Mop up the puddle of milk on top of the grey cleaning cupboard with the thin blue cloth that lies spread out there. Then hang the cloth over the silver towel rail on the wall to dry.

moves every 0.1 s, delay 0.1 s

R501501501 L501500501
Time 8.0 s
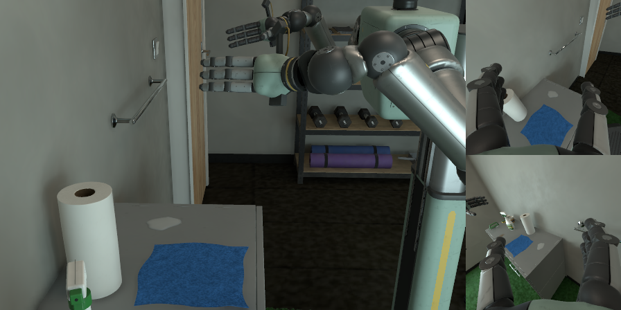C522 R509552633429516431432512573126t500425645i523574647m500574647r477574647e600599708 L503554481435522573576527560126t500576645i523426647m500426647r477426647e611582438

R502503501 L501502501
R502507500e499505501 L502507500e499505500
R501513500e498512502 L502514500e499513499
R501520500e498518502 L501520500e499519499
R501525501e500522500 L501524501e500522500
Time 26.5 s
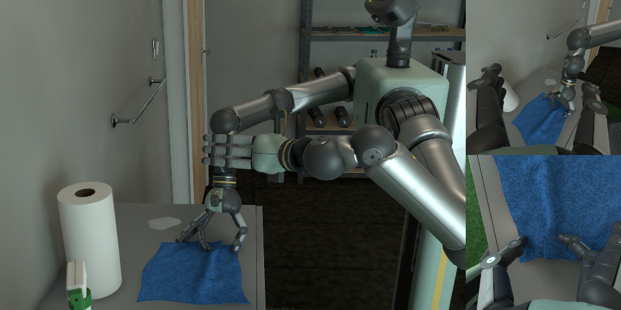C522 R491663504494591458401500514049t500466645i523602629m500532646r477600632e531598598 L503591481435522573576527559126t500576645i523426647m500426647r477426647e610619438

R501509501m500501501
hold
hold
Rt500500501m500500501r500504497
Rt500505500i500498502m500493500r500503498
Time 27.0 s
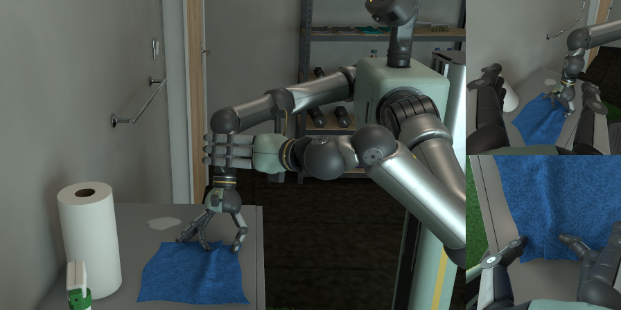C522 R491663504495590457401500514049t500466645i523602629m500533646r477599633e531598598 L503591481435522573576527559126t500576645i523426647m500426647r477426647e610619438

Rt500510499i500495504m500486498r500499500
Rt500513497i500494505m500481496r500494505
Rt500519495i500494505m500474492r500493506
Rt500516497i500494505m500485496r500494504
Rt500511499i500493505m500496500r500493505
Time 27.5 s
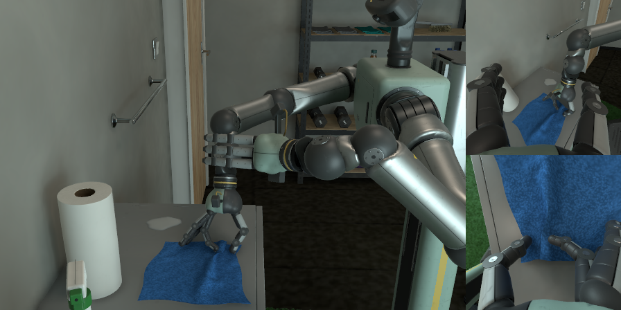C522 R492663504495590458401501513019t500475642i523596634m500512641r477597634e531598598 L503591481435522573576527560126t500576645i523426647m500426647r477426647e611619438

R499507503t500505501i500493505m500504504
Rt500502501i500497502m500505503r500494504
Rt500498502i500504497m500508503r500499500
Rt500493502i500511492m500512503r500505495
Rt500492503i500512491m500513503r500507494
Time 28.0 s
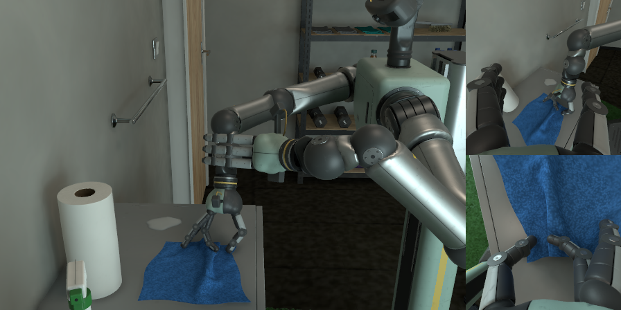C522 R491663504494590458401500513017t500480642i523592637m500515644r477596635e531599598 L503591481435522573576527559126t500576645i523426647m500426647r477426647e610619438

Rt500490503m500512503r500508494
Rt500490503m500512503r500504497
Rt500489503m500512503
Rt500488504m500512503
Rt500489504m500510503
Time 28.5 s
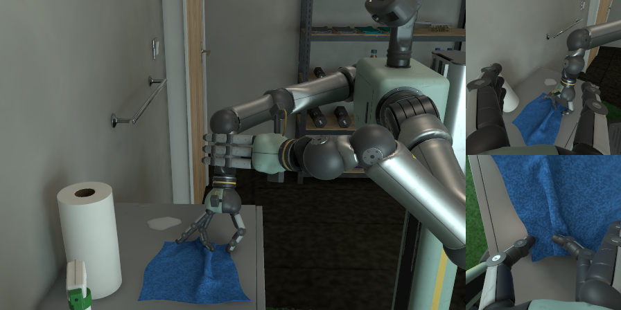C522 R491663504494590457401500514027t500478643i523602630m500522645r477603629e531598598 L503591481435522573576527559126t500576645i523426647m500426647r477426647e610619438

Rt500489504m500509503
Rt500497502m500500502
Rt500503500i500499500m500493499r500498502
Rt500509497i500497503m500484495r500494505
Rt500512496i500494505m500480493r500494505
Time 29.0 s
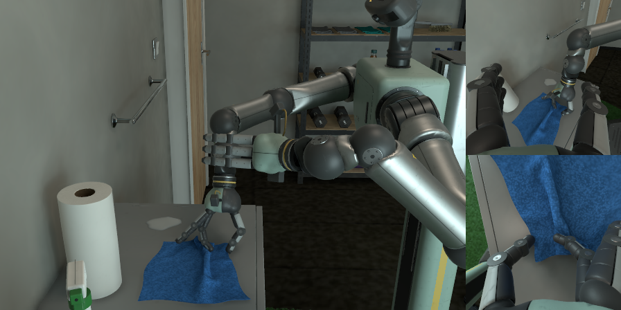C522 R491663504494590457401500514027t500478644i523600631m500522646r477602629e531598598 L503591481435522573576527559126t500576645i523426647m500426647r477426647e610619438

Rt500511497i500493505m500484495r500494505
Ri500493505m500493499r500494505
Rt500507500i500493505r500494505
Rt500492504i500510492m500514506r500505495
Rt500492504i500511491m500510505r500505495
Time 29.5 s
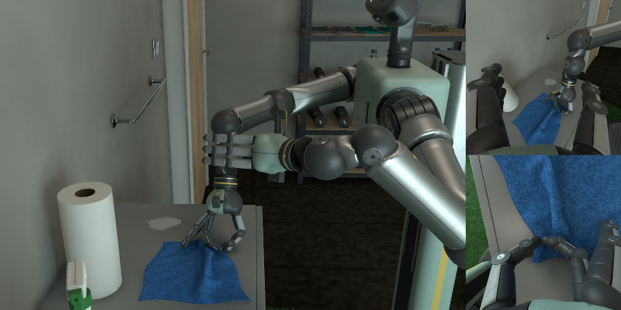C522 R492663504494590458401500513000t500488641i523591638m500506641r477598634e531599598 L503591481435522573576527559126t500576645i523426647m500426647r477426647e610619438

Rt500491504i500508493m500510504r500505496
Rt500494503i500504496m500504502
Rt500498502i500501500m500498500r500503498
Rt500503500i500496504m500491497r500498502
Rt500506499i500494505m500487495r500493506
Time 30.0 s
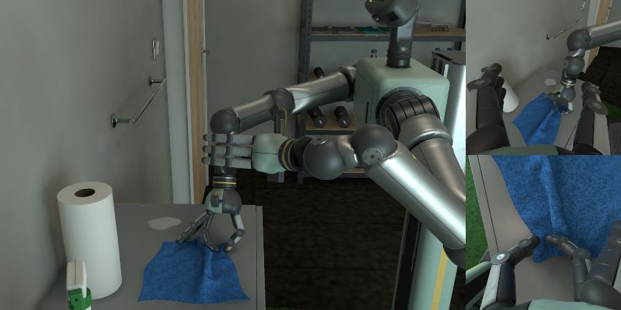C522 R491663504495590457401501514008t500486642i523602629m500512645r477602630e531599598 L503591481435522573576527559126t500576645i523426647m500426647r477426647e610619438

Rt500511496i500493506m500481491r500492506
Rt500509497i500493505m500487494r500492506
Rt500511496i500493505m500486493
Ri500493505m500487494
Rt500516493i500493504m500481489
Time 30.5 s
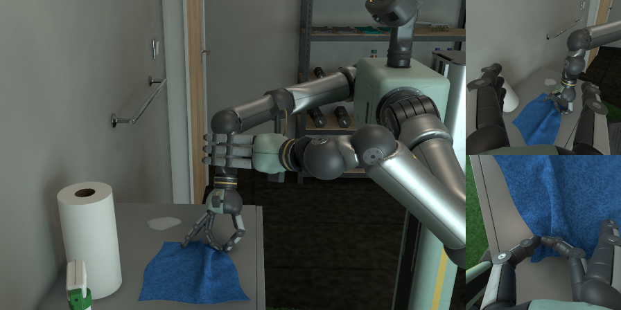C522 R492663504494590458401500513000t500488642i523591638m500503642r477597634e531599598 L503591481435522573576527559126t500576645i523426647m500426647r477426647e610619438

Rt500517493m500479488r500493505
Rt500518492m500478487
Ri500495502m500478486
Rt500519491i500495503
Ri500494503m500477485
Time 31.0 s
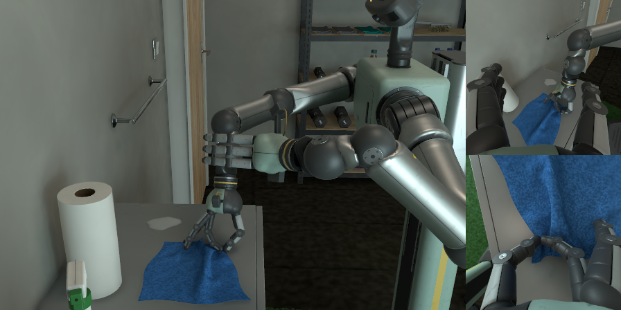C522 R491663504494590458401500513000t500488642i523583642m500502642r477595635e531599598 L503591481435522573576527559126t500576645i523426647m500426647r477426647e610619438

Ri500495502
Ri500498501
Ri500499500
R499503503
R499495503i500499500
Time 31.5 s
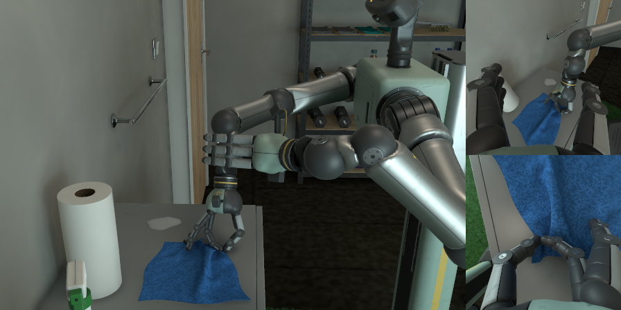C522 R491663504494590458401500513000t500489642i523578645m500502642r477595635e531599598 L503591481435522573576527559126t500576645i523426647m500426647r477426647e610619438

R498485502t500516493i500502499m500480488r500496503
R497477502498501500500t500507497i500511494m500493496r500503498
R494477502497501501500t500497501i500517490m500508502r500509493
R488482503497500501500t500490502i500519488m500517504r500511491
R486489503498500501500t500493503i500516489m500514505
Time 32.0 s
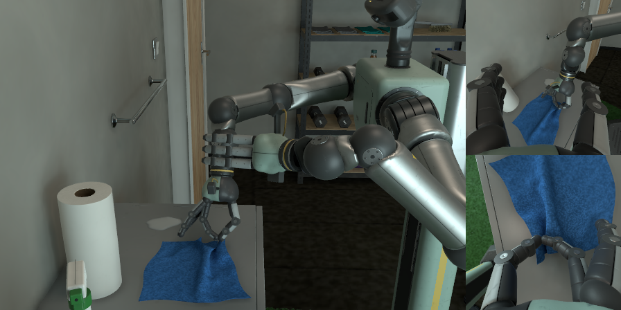C522 R488654504493590456401500515000t500489643i523590639m500505643r477596635e530595599 L503591481435522573576527559126t500576645i523426647m500426647r477426647e610619438

R490496502t500491502m500511503r500504497
R495500501499500501500t500492501i500505496m500508501r500503497
R499500501t500490500m500510500
Rt500488500m500511500
Rt500488500m500512500
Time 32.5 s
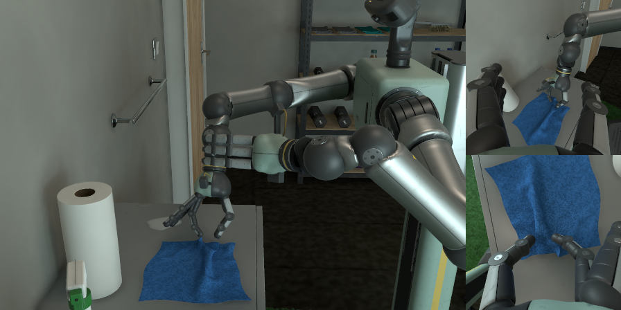C522 R484652505492589454401499514029t500476645i523603629m500523647r477602630e530592598 L503591481435522573576527560126t500576645i523426647m500426647r477426647e610619438

Rt500487500m500512500
Rt500487500m500512500
Rt500487500m500512500
Rt500487500m500512500
hold
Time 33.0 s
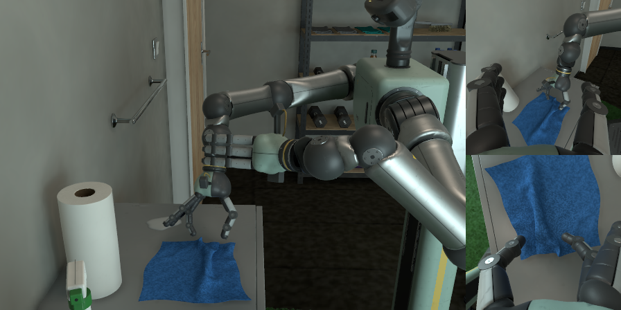C522 R484652505492589454401499514064t500459645i523603629m500541647r477603629e530592598 L503591481435522573576527559126t500576645i523426647m500426647r477426647e610619438

hold
R502502501t500498500m500501500
R502508501499502500500
R502515501498504500500
R502517501497504500500
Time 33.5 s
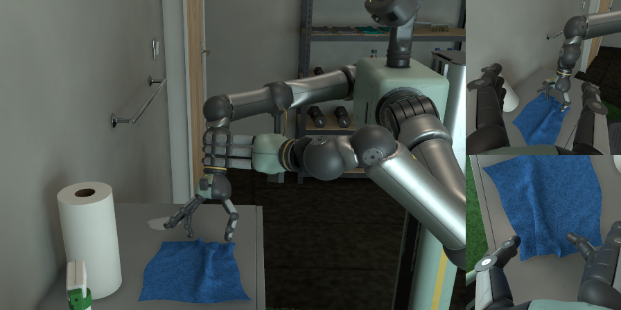C522 R484654505491588454401499516077t500452645i523603629m500547647r477603629e530594599 L503591481435522573576527559126t500576645i523426647m500426647r477426647e610619438

R502515501e499509506
R502512501
R502510500
R502511501
R501510501499501501500
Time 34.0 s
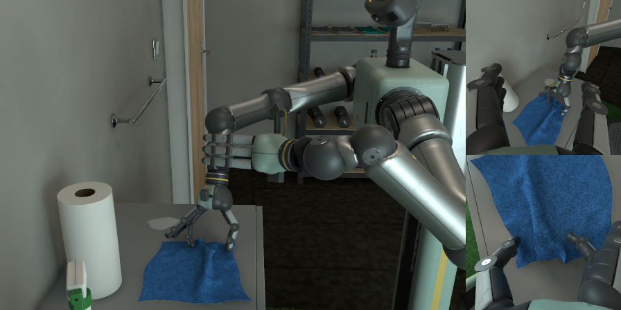C522 R484661504490587452402500519077t500452645i523603629m500546647r477603629e529599602 L503591481435522573576527559126t500576645i523426647m500426647r477426647e610619438

R501509502
R501509502500500500500
R501510502m500500499
hold
hold
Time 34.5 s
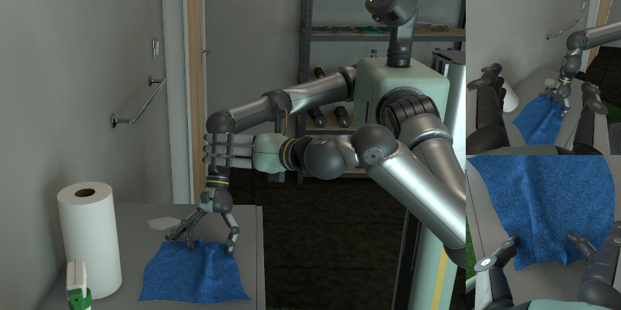C522 R484663504490586451402499520077t500452645i523603629m500547646r477603629e529601603 L503591481435522573576527559126t500576645i523426647m500426647r477426647e610619438

hold
Rt500502500m500498501
Rt500503500m500494501r500499501
Rt500507500i500497502m500488500r500495504
Rt500511500i500493506m500481499r500494505
